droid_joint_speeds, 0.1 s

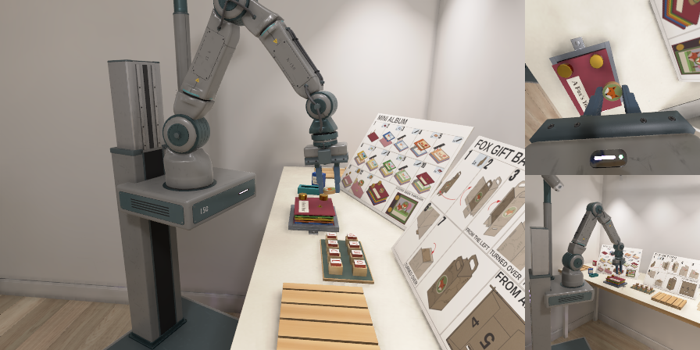R joints -18 20 -6 124 6 29 83, 480 94 93, 12 4 -99, 96 25 13, 33. Torso joints 479. Base. Camera 791 -773 370, -50 83 -26, 86 52 0

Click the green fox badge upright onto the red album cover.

[0.15, 0.23, -0.05, -0.07, 0.04, 0.18, -0.13, 0.79, 0.000, 0.000, 0.000, 0.00]
